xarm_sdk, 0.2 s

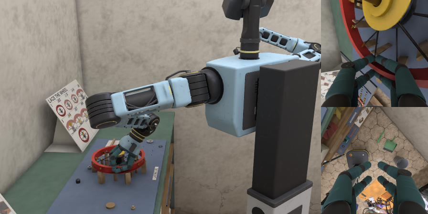R 332 -340 333, 0 0 -100, 1 -100 0, 13, tips 19 -14 131, 19 15 131, -19 15 131, -19 -14 131. L 352 370 86, 16 60 -78, -35 -71 -61, 0, tips 19 8 129, 19 -7 130, -19 -5 128, -19 5 129. Base. Camera -688 904 683, 77 -56 -30, -59 -81 -2
right.set_servo_cartesian([332.3, -339.9, 333.0, -179.9, 0.1, 0.3])
right.set_gripper_position(97)
right.move_thumb(19.0, -14.4, 130.7)
right.move_index(18.6, 14.5, 131.0)
right.move_middle(-18.6, 14.7, 130.6)
right.move_ring(-18.6, -14.0, 130.6)
left.set_servo_cartesian([352.2, 370.4, 85.8, -141.9, 5.4, -21.9])
left.set_gripper_position(0)
left.move_thumb(18.6, 7.8, 129.0)
left.move_index(18.6, -7.1, 129.9)
left.move_middle(-18.6, -5.0, 128.5)
left.move_ring(-18.6, 5.4, 128.8)
base.move(0.0, 0.0, 0.0)

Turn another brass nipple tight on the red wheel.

right.set_servo_cartesian([332.1, -340.0, 333.2, -180.0, 0.1, 0.3])
right.move_thumb(19.1, -13.7, 130.8)
right.move_index(18.6, 14.1, 131.0)
right.move_middle(-18.6, 13.8, 130.5)
left.set_servo_cartesian([352.6, 371.0, 86.9, -147.5, 7.8, -24.6])
left.move_thumb(18.6, -3.2, 124.0)
left.move_index(17.6, 14.9, 116.9)
left.move_middle(-18.6, 13.0, 118.5)
left.move_ring(-18.6, -12.6, 118.8)
